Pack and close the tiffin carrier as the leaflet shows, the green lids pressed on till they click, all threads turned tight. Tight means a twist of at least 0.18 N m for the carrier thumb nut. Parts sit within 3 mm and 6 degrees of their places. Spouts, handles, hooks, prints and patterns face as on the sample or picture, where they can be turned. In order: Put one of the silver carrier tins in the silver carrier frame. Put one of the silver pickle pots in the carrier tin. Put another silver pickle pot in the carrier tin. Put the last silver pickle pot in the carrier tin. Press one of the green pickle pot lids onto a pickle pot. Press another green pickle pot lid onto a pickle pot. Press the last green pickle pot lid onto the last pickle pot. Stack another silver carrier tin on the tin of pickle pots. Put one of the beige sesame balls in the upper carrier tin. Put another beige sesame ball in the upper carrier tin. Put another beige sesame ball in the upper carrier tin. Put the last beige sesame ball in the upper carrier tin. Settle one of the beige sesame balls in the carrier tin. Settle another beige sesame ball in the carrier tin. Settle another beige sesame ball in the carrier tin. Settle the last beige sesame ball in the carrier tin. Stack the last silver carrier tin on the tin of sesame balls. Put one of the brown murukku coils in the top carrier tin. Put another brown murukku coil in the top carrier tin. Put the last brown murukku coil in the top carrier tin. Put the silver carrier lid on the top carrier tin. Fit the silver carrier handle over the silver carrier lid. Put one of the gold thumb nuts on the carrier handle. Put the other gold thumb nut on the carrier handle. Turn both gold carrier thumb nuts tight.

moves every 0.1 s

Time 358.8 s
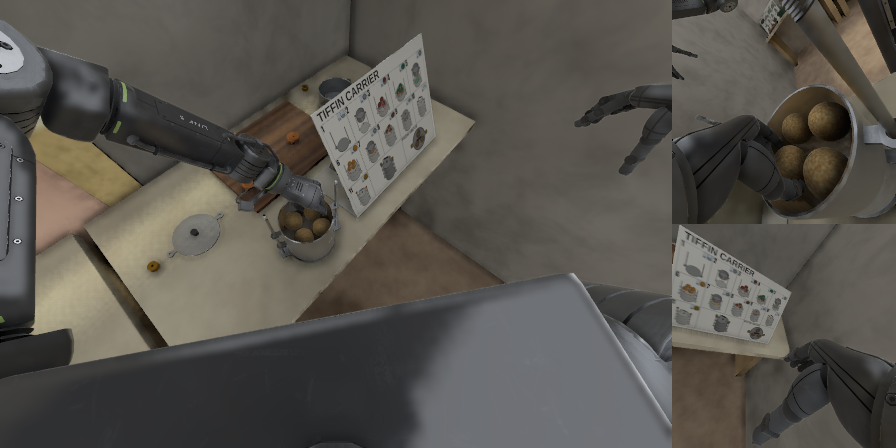C563 R602574320500600500483500599081t513489603i518589604m503590605r489590602l476588586e624563233 L485634326512598515405507529027t513489604i512434605m505463563r492467556l482467550e420535300

Lt501494500i501506500r500500497
Li501505500m500500497l501500498
Lt500494500m500500497r500500498l501500498
Li500505499r500500498
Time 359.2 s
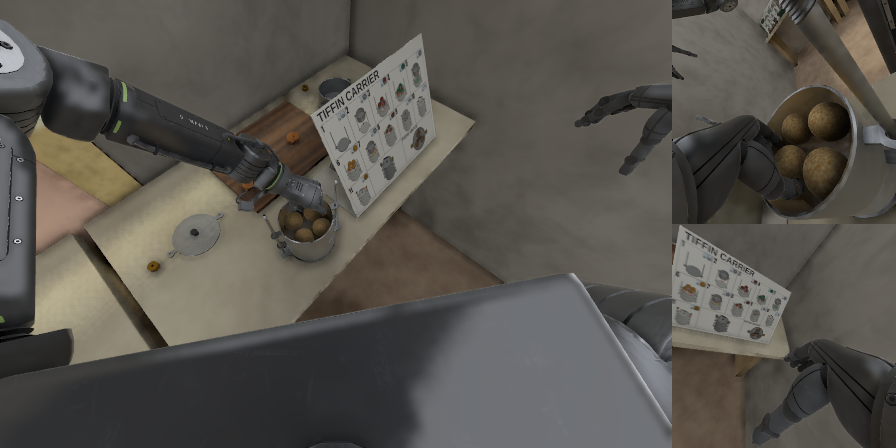C563 R602574319500600500483500599081t513489603i518589604m503590605r489590602l476588586e624563233 L485634326511598515405507529026t513487605i513435605m505463559r492467553l482467547e420535300

Lm500500498l500500498
L499499498
L498498498
L497499498m500500499r500499499l500499500
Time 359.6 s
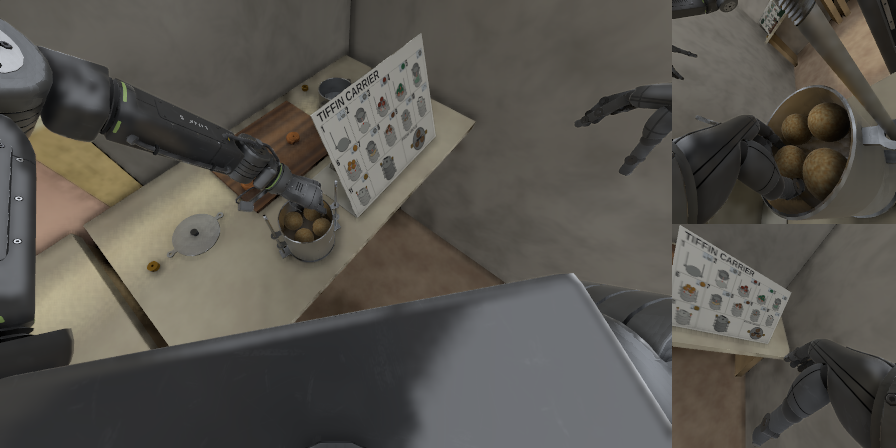C563 R602574319500600500483500599081t513489603i518589604m503590605r489590602l476588586e624563232 L485634325511598515405507529026t512487605i512435605m505463557r492467551l482467546e420535300

hold
L497500499
hold
hold
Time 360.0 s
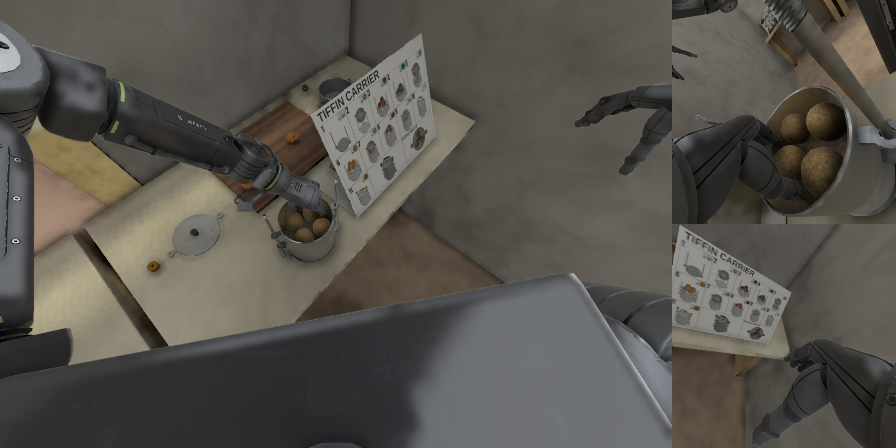C563 R602574319500600500483500599081t513489603i518589604m503590605r489590602l476588586e624563232 L484634325511598515405507529026t512487605i512435605m505463556r492466550l482466546e420535300

hold
Lt500496500i500504500
Lt500499500i500501500
Lt500501500i500499500
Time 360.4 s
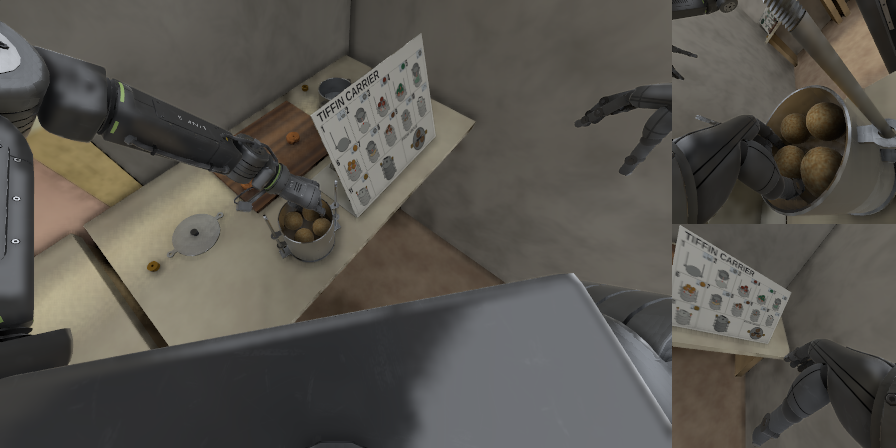C563 R602574319500600500483500599081t513489603i518589604m503590605r489590602l476588586e624563232 L484634325511598515405507529027t512488605i512434605m505463556r492466550l482466546e420535300

Lt500501500i500499500
Lt500502500i500498500
Lt500503500i500497500
Li500498500
Lm500500502r500500502l500500501
Lm500500504r500500503l500501502
Lm500500505r500500504
Lt500499500i500499500r500501502l500501502
